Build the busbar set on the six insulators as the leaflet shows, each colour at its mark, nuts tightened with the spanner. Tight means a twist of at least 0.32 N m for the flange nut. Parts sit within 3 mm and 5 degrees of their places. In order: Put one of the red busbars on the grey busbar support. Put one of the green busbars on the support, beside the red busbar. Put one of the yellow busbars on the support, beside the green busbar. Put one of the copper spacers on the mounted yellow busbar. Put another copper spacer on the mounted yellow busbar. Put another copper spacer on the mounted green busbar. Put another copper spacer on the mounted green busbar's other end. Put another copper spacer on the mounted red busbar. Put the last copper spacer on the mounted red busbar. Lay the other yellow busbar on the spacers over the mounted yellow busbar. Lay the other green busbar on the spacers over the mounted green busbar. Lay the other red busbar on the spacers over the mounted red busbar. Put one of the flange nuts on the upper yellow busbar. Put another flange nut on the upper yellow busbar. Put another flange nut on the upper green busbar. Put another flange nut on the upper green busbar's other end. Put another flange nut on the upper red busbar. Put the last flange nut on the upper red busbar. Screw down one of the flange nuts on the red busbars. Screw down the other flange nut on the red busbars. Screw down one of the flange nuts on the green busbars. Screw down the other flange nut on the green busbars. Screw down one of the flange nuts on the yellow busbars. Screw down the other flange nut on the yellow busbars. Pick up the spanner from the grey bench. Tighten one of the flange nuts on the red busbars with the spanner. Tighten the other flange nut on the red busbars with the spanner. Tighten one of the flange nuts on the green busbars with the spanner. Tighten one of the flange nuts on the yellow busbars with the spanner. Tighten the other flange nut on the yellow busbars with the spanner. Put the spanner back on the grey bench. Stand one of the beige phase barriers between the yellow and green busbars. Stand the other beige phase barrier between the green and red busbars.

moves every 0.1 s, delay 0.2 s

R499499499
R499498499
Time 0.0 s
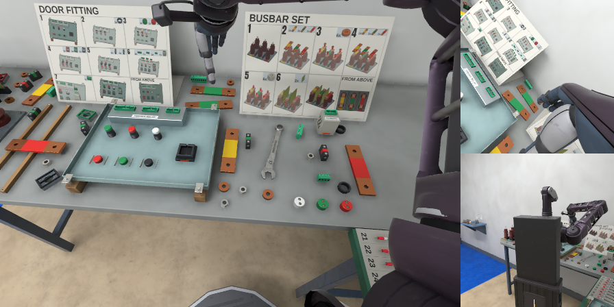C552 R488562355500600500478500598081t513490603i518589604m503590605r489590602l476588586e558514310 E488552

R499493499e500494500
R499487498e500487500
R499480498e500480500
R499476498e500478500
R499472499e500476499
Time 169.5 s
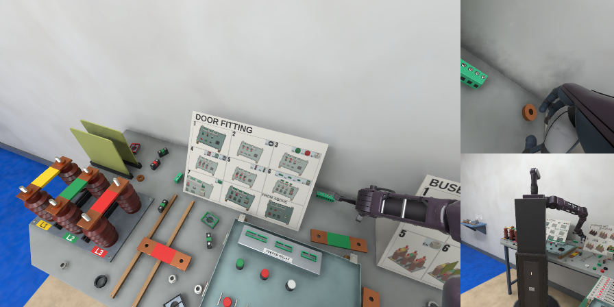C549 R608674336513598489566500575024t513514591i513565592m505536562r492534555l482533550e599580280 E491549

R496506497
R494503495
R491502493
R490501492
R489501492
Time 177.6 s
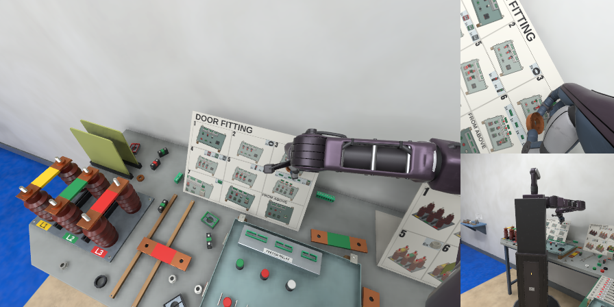C549 R532621343517598502491500600013t514521591i514555592m505537553r491535547l482535543e591561297 E491549

R441499505500481500500e462497527
R440500505500481501500e461500524
R439499505500481501500
R440500505500481500500
R439500505500481500500
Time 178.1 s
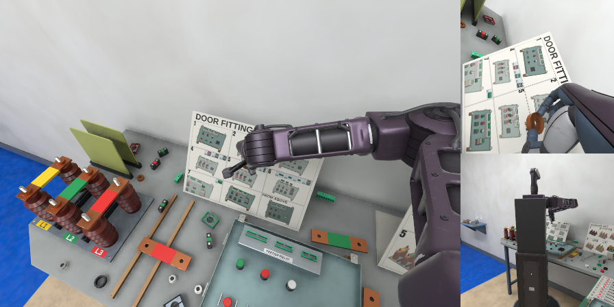C549 R506621346516598507462500593013t514521591i514555592m505537553r491535547l482535543e572558311 E491549

R440500505500481501500
R442499504500482501500
R451499503501485501500
R462499503501488500500
R479499501501493500500
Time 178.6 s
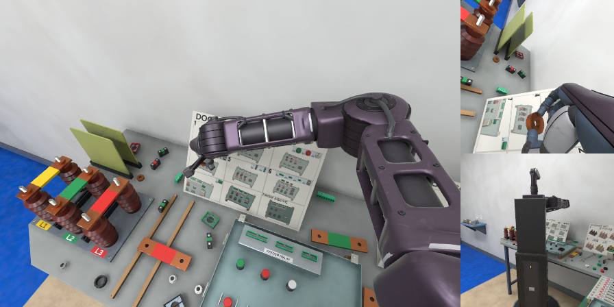C549 R476621349513598511434500575013t514521591i514555592m505537553r491535547l482535543e552559317 E491549

R492499500
R499500499500500501500
hold
hold
B499503502
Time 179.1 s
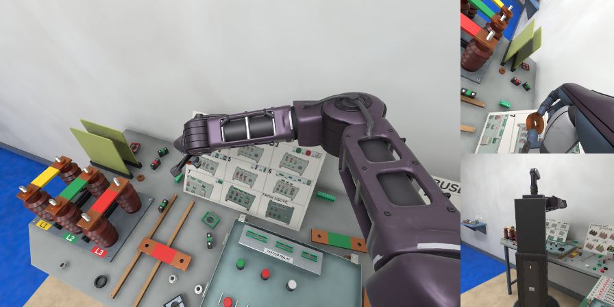C549 R472621350512599512431500572013t514521591i514555592m505537553r491535547l482535543e547560318 E491549

B496513506
R498499498 B491526513
B487539520
B483549526
B481556529
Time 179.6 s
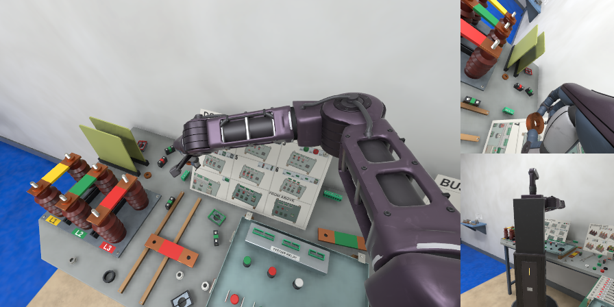C549 R471621349512599512431500573013t514521591i514555592m505537553r491535547l482535543e545560317 E491549

B480559530
B480558530
B481554528
B484546524
B488536519
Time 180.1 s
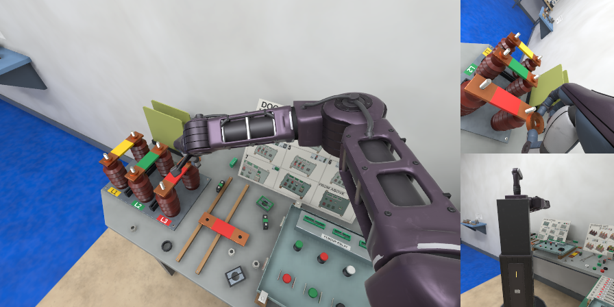C549 R472621349512598512431500573013t514521591i514555592m505537553r491535547l482535543e549560318 E491549

B493523512
hold
hold
hold
hold
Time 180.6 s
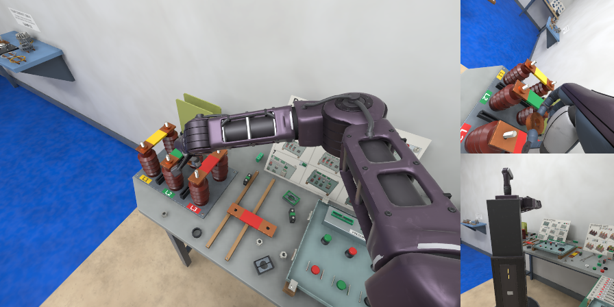C549 R472621350512599512431500573013t514521591i514555592m505537553r491535547l482535543e548560317 E491549

hold
R496501498
R498510499
R500520501
R499524501
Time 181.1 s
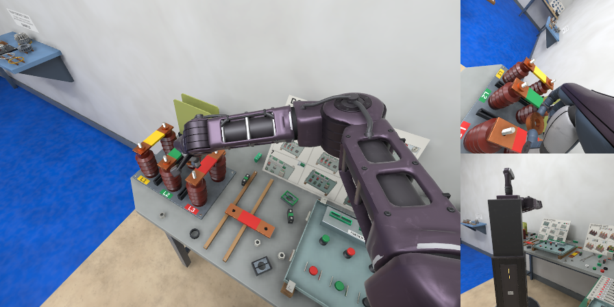C549 R472624350512599512431500573013t514521591i514555592m505537553r491535547l482535543e548561318 E491549

R498523501
R498519500
R499515499
hold
R500503499
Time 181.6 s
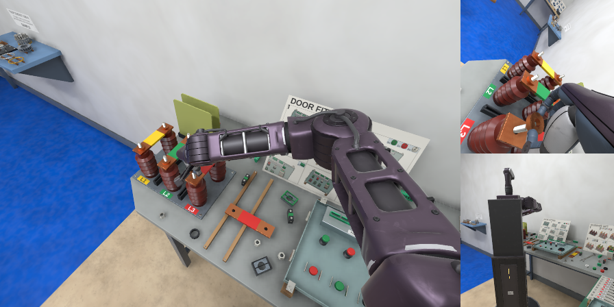C549 R472633350512599512431500573013t514521591i514555592m505537553r491535547l482535543e546568316 E491549

hold
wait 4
R500498499
hold
hold
hold
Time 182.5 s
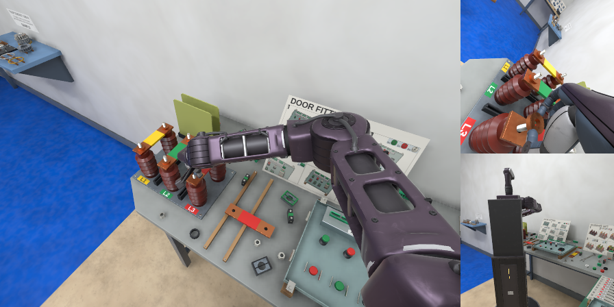C549 R472634351512599512431500573013t514521591i514555592m505537553r491535547l482535543e546568316 E491549

R500500499
R501500499
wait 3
R500501499
R500502499
R500504499
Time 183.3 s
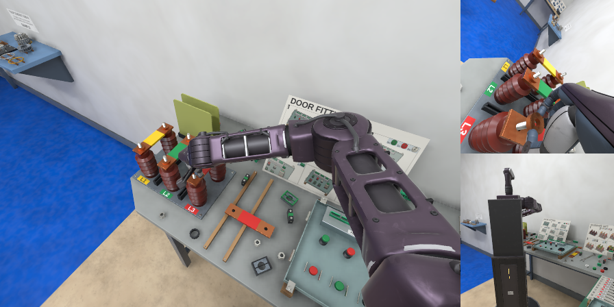C549 R472634351512599512431500573013t514521591i514555592m505537553r491535547l482535543e546569316 E491549

R499506498
R499509498
R499513498
R500514499e497506499
R500513499
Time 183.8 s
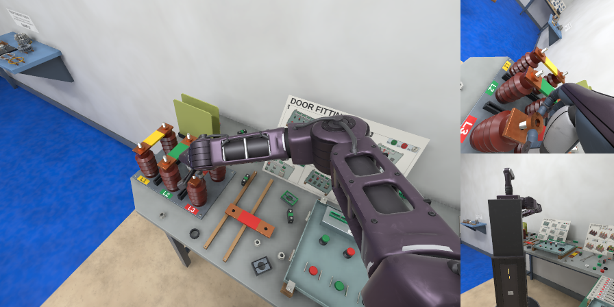C549 R473637351512599512431500573013t514521591i514555592m505537553r491535547l482535543e546571316 E491549

R500508499
hold
hold
Rt500503498i501496499
Rt499500500i500499500
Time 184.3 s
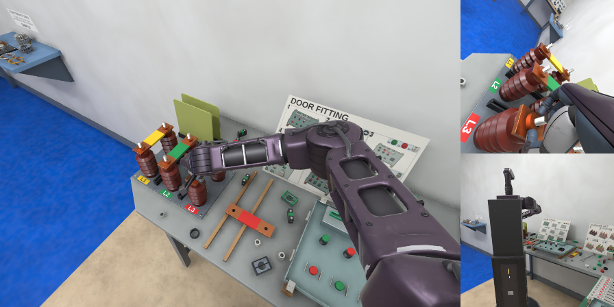C549 R473641351512599512431500573013t515521591i514555592m505538552r491535547l482535543e545572316 E491549

Rt500498500i500502500
Rt499495501i499504499
Rt499493499i499509499m500500502r500500501l500500501
Rt499494500m500497505r500498503l501498502
Rt499497499i499504500m500499507r500499505l500498504
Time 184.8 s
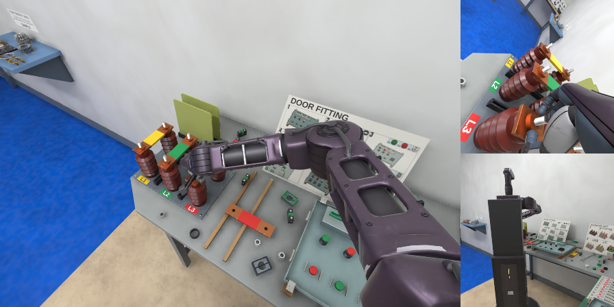C549 R473641351512599512431500573018t514518591i514559591m505538552r491535547l482535543e545572316 E491549

Ri500501500m500498508l500499503
R498496498m500501510r500500502
R498485498m500502509r500500502l500500503
R498471499498500503500l500500502
R500461499494500506500m500501501r500500502
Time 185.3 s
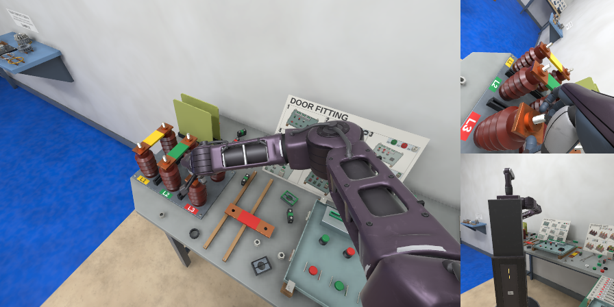C549 R473640351512599512431500573024t513514590i513565591m505536563r492534552l482533547e545571316 E491549

R501458500492500508500m500500497r500500502l501500501e515474503
R501462500492500508500m500499496
R499473500494500506500
R499487499l500500501
hold
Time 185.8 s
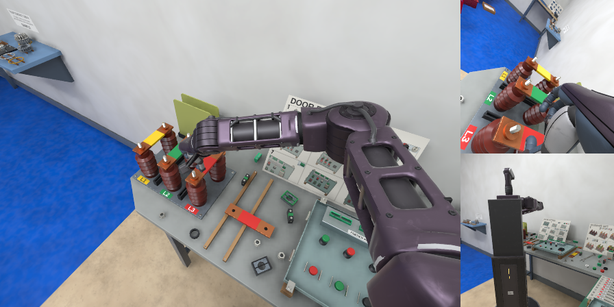C549 R473623351501600502431500573025t513514590i513565591m505537563r492534555l482533549e552561317 E491549

hold
hold
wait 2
R499501499
hold
hold
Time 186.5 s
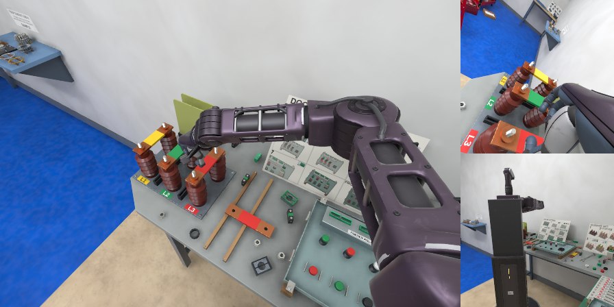C549 R473621351500600500431500573025t513514590i513565591m505536563r492534555l482533550e552561317 E491549

hold
B501499500
B508500503
B520502508
B534503514
B545504519
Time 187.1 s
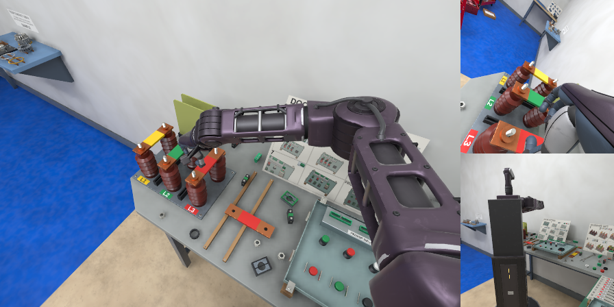C548 R473621351500600501431500573025t513514590i513565591m505536563r492534555l482533550e551561320 E491549

B553505523
B556506524
B555505523
B549505521
B540504517
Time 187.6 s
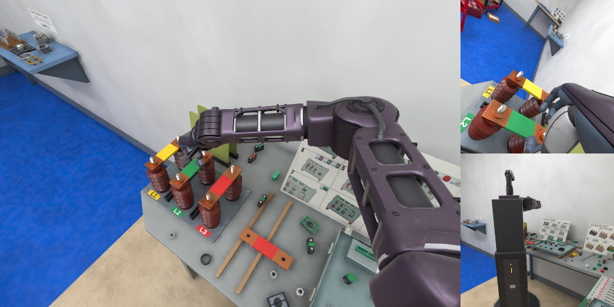C549 R473621350500600500431500573025t513514590i513565591m505536563r492534555l482533550e551561319 E491549

B529503512
B514501506
hold
hold
hold
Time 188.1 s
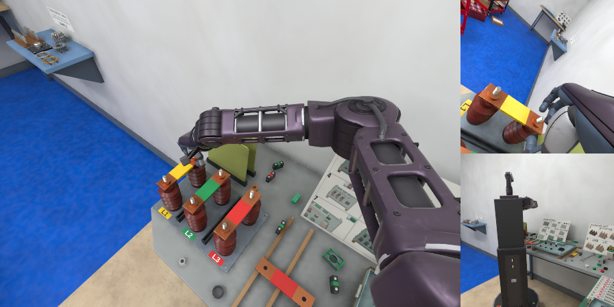C549 R473621349500600500431500573025t513514590i513565591m505536563r492534555l482533550e553561315 E491549

hold
hold
hold
hold
hold
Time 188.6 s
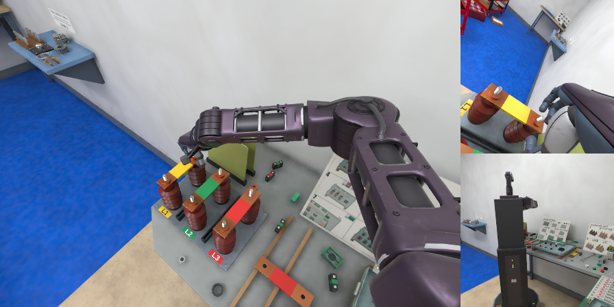C549 R473621351500600500431500573025t513514590i513565591m505536563r492534555l482533550e552561316 E491549

R513499501500498500500
R528499504500495500500
R543498507500493500500
R549498507500492500500
R551498507500491500500e541490485
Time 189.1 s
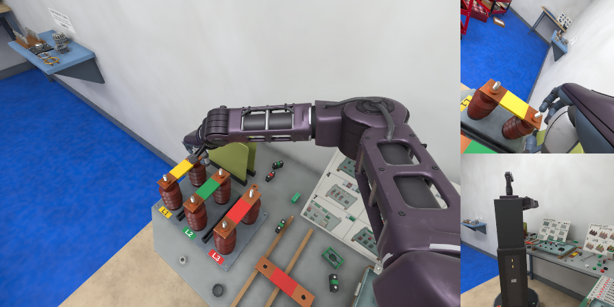C549 R480621352500600500428500570025t513514590i513565591m505536563r492534555l482533550e561560315 E491549

R551498507500491500500e538489484
R552497508500491500500
R552498509500492500500
R551497509500491500500
R549498507500491499500
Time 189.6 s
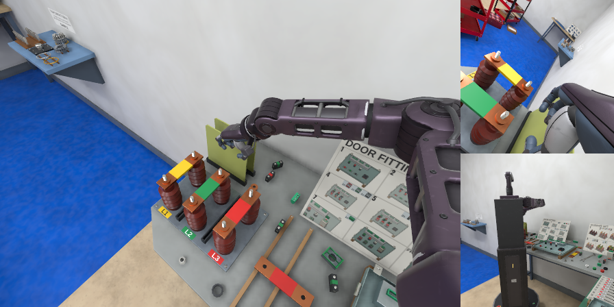C549 R509620357500600500418500557025t513514590i513565591m505536563r492534555l482533550e579556307 E491549

R542498506500492499500
R531499504500494500500
R516499502500497500500
hold
hold
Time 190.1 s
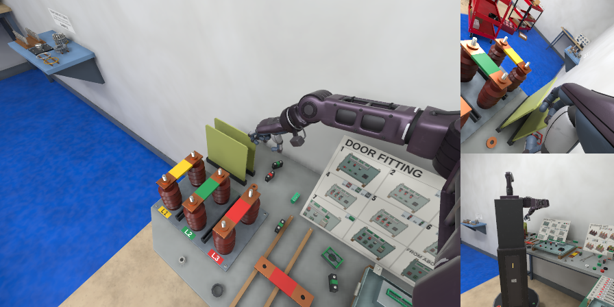C549 R527619360499600500412499548025t513514590i513565591m505536562r492534555l482533550e588559301 E491549

hold
hold
hold
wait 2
R499512498
R499525498
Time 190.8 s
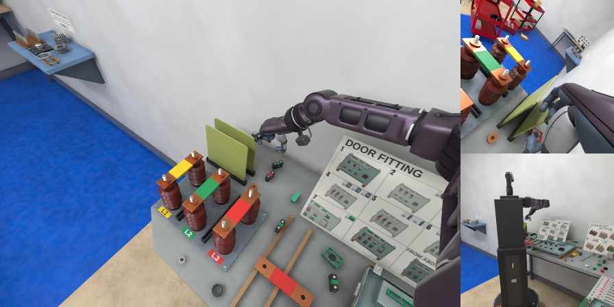C549 R527619360500600500412500548025t513514590i513565591m505536563r492534555l482533550e588558301 E491549

R499535499e494514502
R499536500
R499536499
R499536498
R499535499
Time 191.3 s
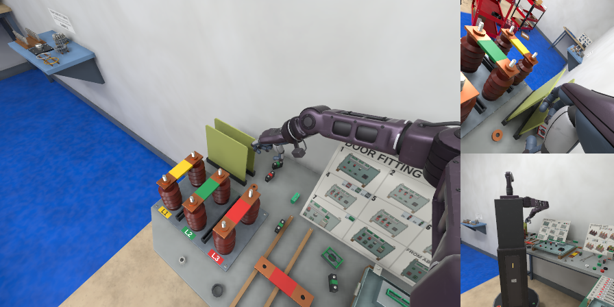C549 R527633360500600500412500548025t513514590i513565591m505536562r492534555l482533550e585566302 E491549

R499535499
R499536499
R499535499
R499535499
R499535499e484523500
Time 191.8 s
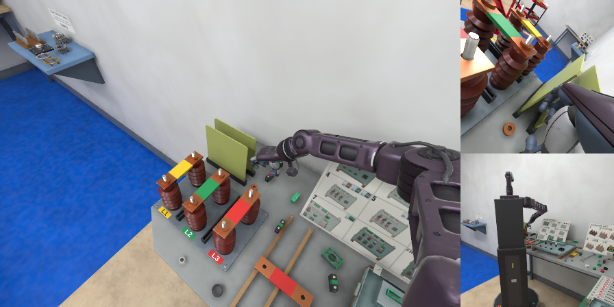C549 R527652360500600500412500548025t513514590i513565591m505536562r492534555l482533550e579578302 E491549

R500533499
R500529499
R499517499
R499506499
hold
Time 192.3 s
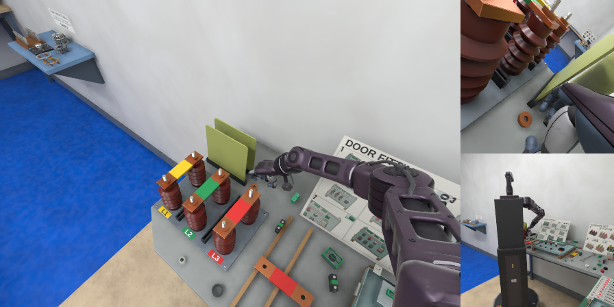C549 R527668360500600500412500548025t513514590i513565591m505536562r492534555l482533550e572588301 E491549

hold
hold
R499510499
R500519499
R500521498
R500515498
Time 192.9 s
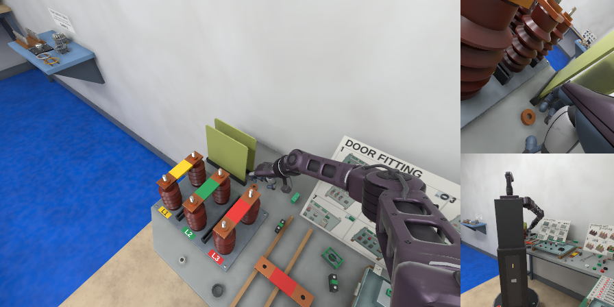C549 R527671360500600500412500548025t513514590i513565591m505536562r492534555l482533550e569591300 E491549

R502510497
R504506496
R506503494
R508502491i500500501
R510502491
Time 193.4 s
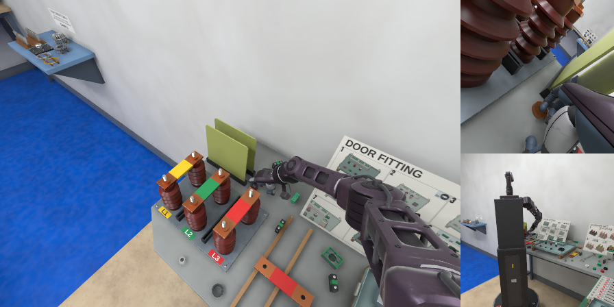C549 R529677360500600501412499548024t513514590i514565590m505536562r492534555l482533550e567595299 E491549

R510501491
R508499492i499500502
R505497493
R499493498i500500501
R493490503i500500499
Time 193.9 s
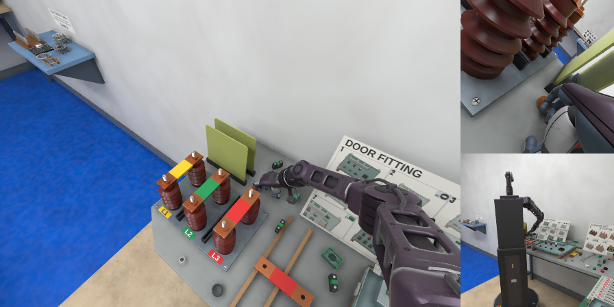C549 R533677356500600500412500548025t513514590i513565592m505536562r492534555l482533550e573594296 E491549

R486490507i500500499
R483494509
R488497506
hold
R499499499
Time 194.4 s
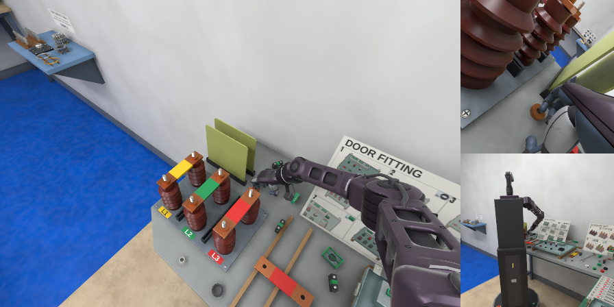C549 R528673359500600500412500548025t513514590i513565591m505536562r492534555l482533550e570592299 E491549

hold
hold
R498499500502497499500
R496499501504495498500e498497503
R495499502506494497500
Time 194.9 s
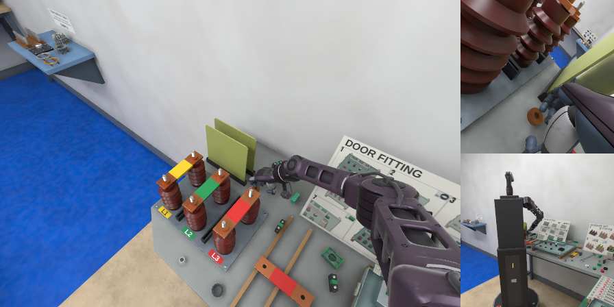C549 R528673359500600500412500548025t513514590i513565591m505536562r492534555l482533550e570592299 E491549

R495498502506494497500
R496498502506494498500
R496498502506494498500
R495499502506494498500
R495499502506494498500
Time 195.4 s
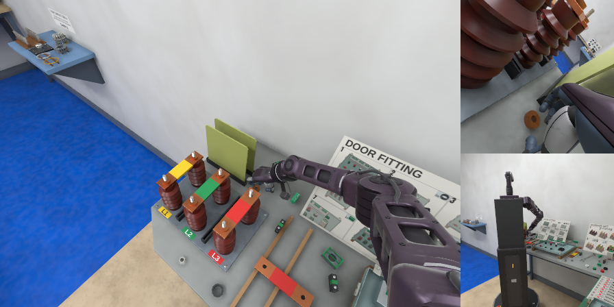C549 R526673360504599510408500539025t513514590i513565591m505536562r492534555l482533550e569591300 E491549

R496499502505494497500
R496499502505494497500
hold
hold
hold
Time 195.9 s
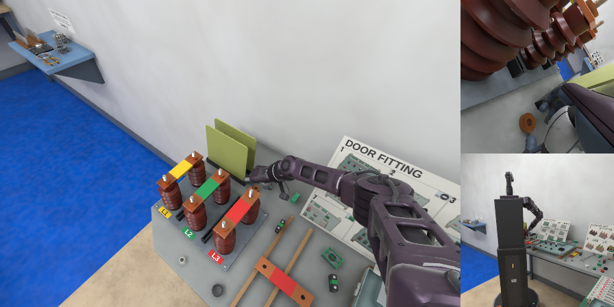C549 R524673362506598520404500529025t513514590i513565591m505536562r492534555l482533550e568592300 E491549

R500505499
R499510499
R499513499
R499512499
hold
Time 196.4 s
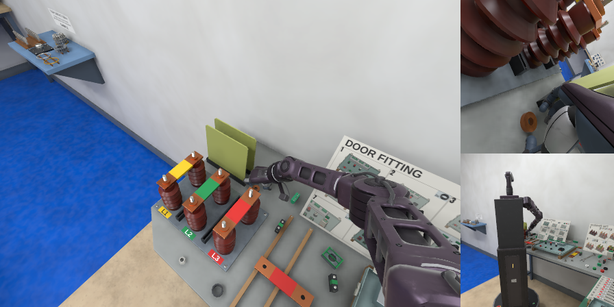C549 R524676362506598520404500528025t513514590i513565591m505536562r492534555l482533550e565595300 E491549

R498503499
R498500500500500500500
hold
hold
Rt501504500i501496500
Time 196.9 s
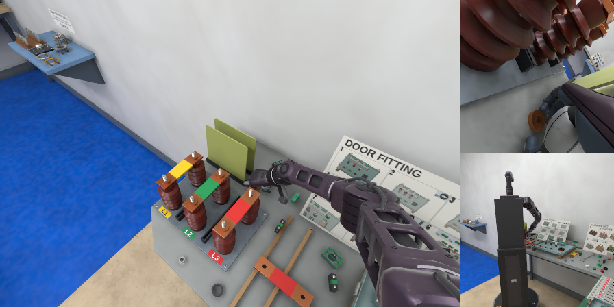C549 R524678362506598520404500528024t513514590i513564591m505536562r492534555l482533550e564596299 E491549

Ri501495500
R499500500
Rt500503500i500496500
Ri500496500
Rt500503500i500496500
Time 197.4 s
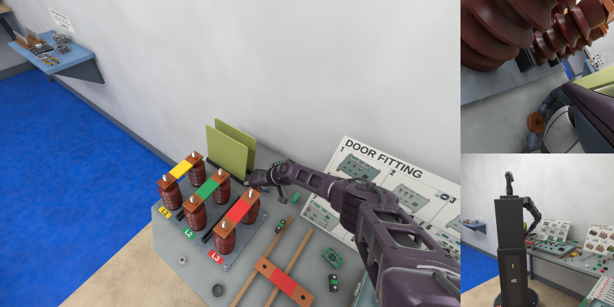C549 R524678362506598520404500528018t514517590i514559591m505536562r492534555l482533550e564596299 E491549

Rt501503500i501496500
Rt500501500i500499500
Rt500503499i500497499m500500498r500500499l500500499
Rt500506498i501495497m500500497r500500497l501500498
Ri501494497
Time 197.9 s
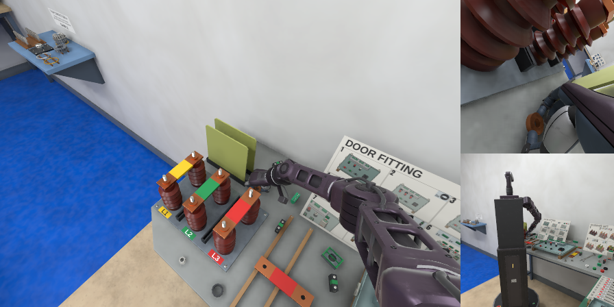C549 R524678362506598520404500528014t514520591i514556592m505536562r492534555l482533550e564596299 E491549

Rt500507498i501492497m500500497l501500498
R499497499t501506498r500500498l500500498
R499494499m500500497r500500498
R499491499r500500498l500500498
R500489499
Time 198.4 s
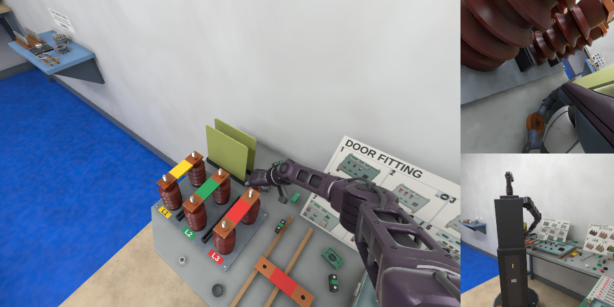C549 R524678362506598520404500528012t514521591i514555591m505537558r492534552l482533547e564596299 E491549

R499485499m500500498r500500498l500501498
R499478499
R499467500e520474506
R500457499m500501498r500501499l500501498e524465507
R500448499e525460506
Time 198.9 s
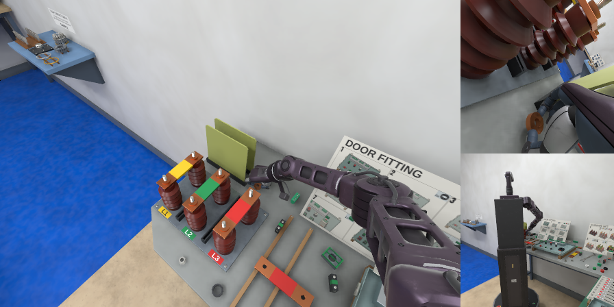C549 R524668362506598520404500528012t514521591i514555591m505537555r492534549l482534544e571589301 E491549

R499445498e523461504
R499445498e520464501
R499444499i501493498r500501499e517465500
R499445499
R499445499
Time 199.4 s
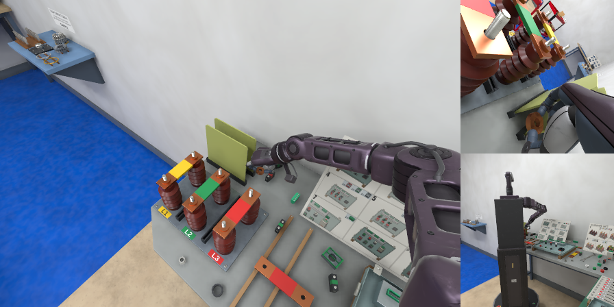C549 R524645362506598520404500529013t514521591i514555591m505538553r492534548l482535543e582569303 E491549

R499451499
R499459499
R499474499
R498486499
hold
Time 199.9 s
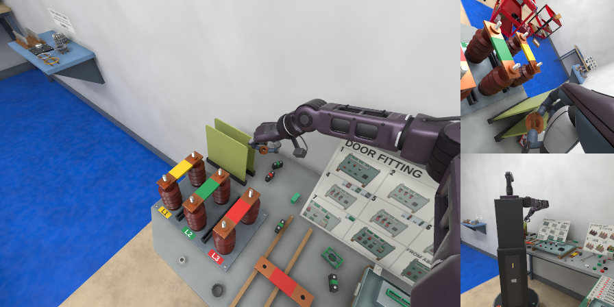C549 R524621362506598520404500529013t514521591i514555592m505538553r492535547l482535543e587559301 E491549

hold
R499500499
R499500497
R496500487500498500500
R492501475500497500500
R488501464501495500500e511496491
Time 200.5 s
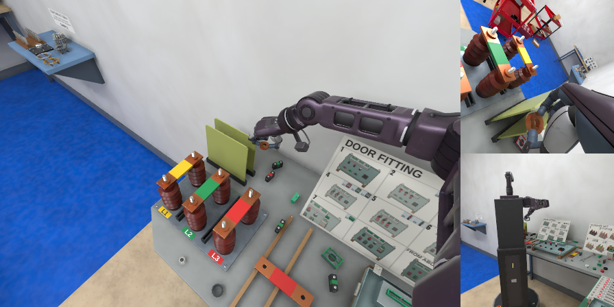C549 R524619362506598520404500528013t514521591i514555592m505538553r492535547l482535543e587559301 E491549

R486502457501494500500e512495490
R486502454500493500500
R486502455499494500500
R488501463499495500500
R491501473500496500500
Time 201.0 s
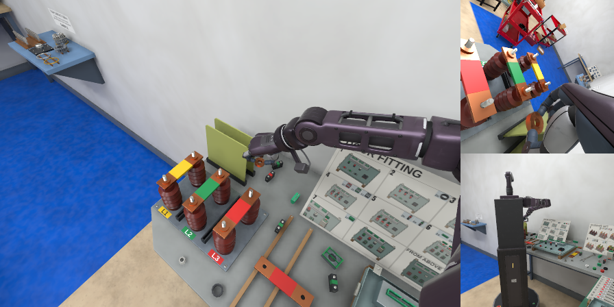C549 R518621341504598521402500518013t514521591i514555592m505538553r492535547l482535543e593557296 E491549

R495501485
hold
hold
hold
hold
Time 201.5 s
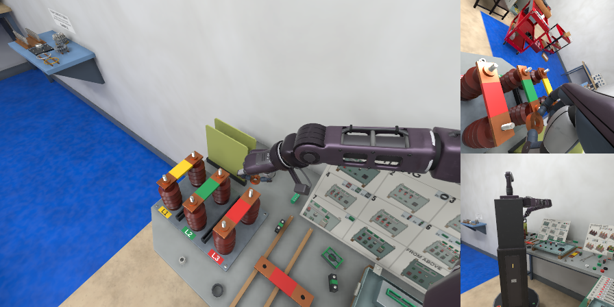C549 R516621334503598521401500515013t514521591i514555592m505538553r492535547l482535543e594558295 E491549

R497510500
R495520501
R495526501
R496524501t499506497r499501499
R497520500
